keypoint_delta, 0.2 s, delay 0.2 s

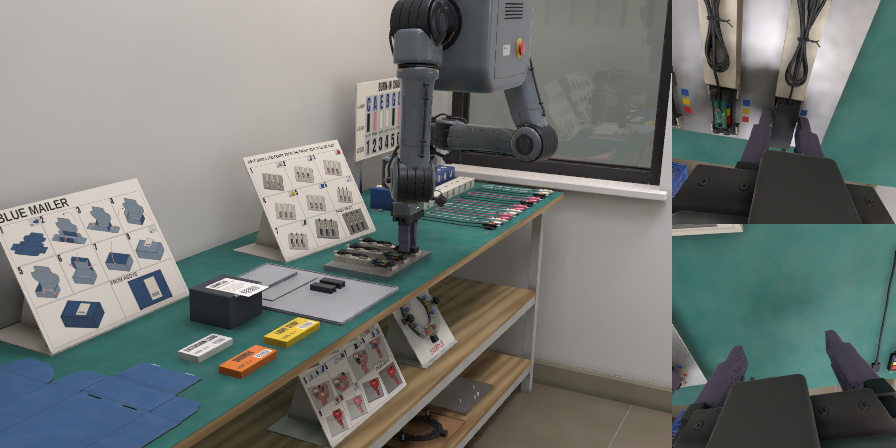R 260 564 2507, 0 100 0, 49 0 87, 94. L 199 635 2254, 0 100 0, 49 0 87, 30. Base. Camera 1476, 0 25 97, 100 -1 0

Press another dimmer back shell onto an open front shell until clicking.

R500500500 L492480490502500504497500496 B500500500
